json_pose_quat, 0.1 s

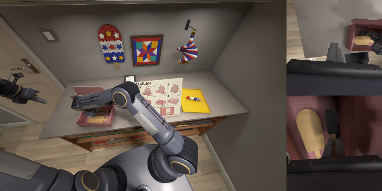R 514 190 63, 32 -11 -94, 89 -29 34, 9. L 550 435 241, 20 -21 -96, -31 -94 14, 0. Base. Head -18 50. Camera 46 -21 701, 61 -20 -77, -31 -95 0
{"right": {"position": [0.514, 0.190, 0.063], "rotation": [0.140, 0.798, 0.578, 0.101], "gripper": 0.009}, "left": {"position": [0.550, 0.435, 0.241], "rotation": [0.091, 0.978, -0.148, 0.117], "gripper": 0.000}, "base": [0.000, 0.000, 0.000], "head": [-0.315, 0.872]}

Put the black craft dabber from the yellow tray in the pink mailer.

{"right": {"position": [0.514, 0.190, 0.031], "gripper": 0.008}, "left": {"rotation": [0.090, 0.978, -0.148, 0.117]}, "head": [-0.314, 0.872]}
